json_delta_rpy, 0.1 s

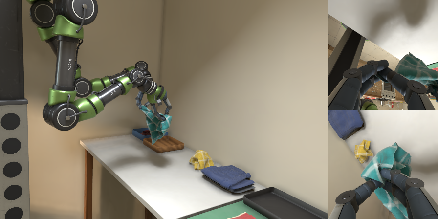R 504 -197 1073, 43 7 -90, -84 39 -37, 0, tips 0 -8 146, 12 4 148, -12 4 147. L 514 6 1074, -47 -33 -82, 58 -81 0, 0, tips 0 1 145, 12 0 146, -12 -5 148. Base. Camera -277 -1278 1376, 58 79 -20, 82 -58 6

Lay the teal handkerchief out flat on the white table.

{"right": {"position": {"x": 3.3, "y": 5.3, "z": 0.0}, "rotation": {"roll": -0.2, "pitch": -0.1, "yaw": 0.3}}, "left": {"position": {"x": 1.5, "y": 5.8, "z": 0.4}, "rotation": {"roll": 0.0, "pitch": 0.0, "yaw": 0.2}}, "base": {"forward": -2.1, "left": -1.5, "turn_left": -0.6}}
